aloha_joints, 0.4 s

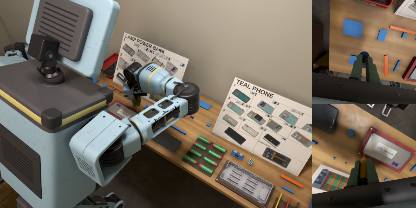R joints 109 19 -101 105 86 -79 -134, 423 -35 110, 0 1 -100, -64 77 1, 13. L joints 77 61 -65 113 74 -91 48, 434 318 88, 0 0 -100, -1 -100 0, 10. Torso joints 453. Base. Camera -218 -632 1075, 54 40 -75, 59 -81 -1
[1.347, 1.062, -1.136, 1.976, 1.285, -1.595, 0.842, 0.09, 1.906, 0.340, -1.754, 1.829, 1.492, -1.383, -2.337, 0.12, 0.453, 0.000, 0.000, 0.000]

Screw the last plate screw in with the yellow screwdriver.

[1.347, 1.062, -1.136, 1.976, 1.285, -1.596, 0.842, 0.01, 1.885, 0.334, -1.767, 1.818, 1.470, -1.369, -2.345, 0.00, 0.453, 0.000, 0.000, 0.000]
